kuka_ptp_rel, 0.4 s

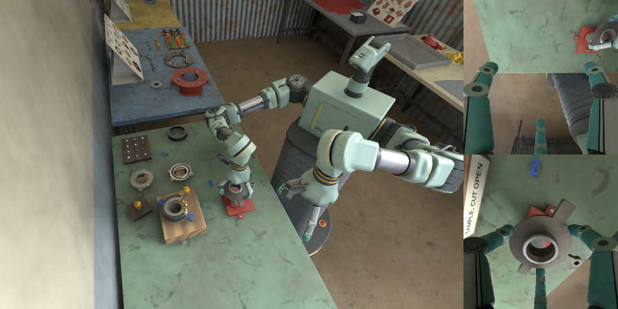R joints 72 31 -60 104 -162 148 36, 491 -160 87, 0 0 -100, -87 50 0, 95, tips 0 -56 147, 49 28 147, -47 27 147. L joints 122 18 -100 68 -106 126 -84, 544 109 331, 0 0 -100, 0 -100 0, 142, tips 0 82 147, 71 -41 147, -71 -41 147. Torso joints 341. Base. Camera 961 142 928, -53 -38 -75, -65 76 7

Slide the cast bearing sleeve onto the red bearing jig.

R: PTP_REL {A1 1.11, A2 -0.31, A3 -1.73, A4 -0.73, A5 2.50, A6 -2.55, A7 2.54}
R: GRIP(80.4)
L: PTP_REL {A1 -0.03, A2 0.05, A3 -0.01, A4 0.00, A5 0.00, A6 -0.03, A7 -0.03}
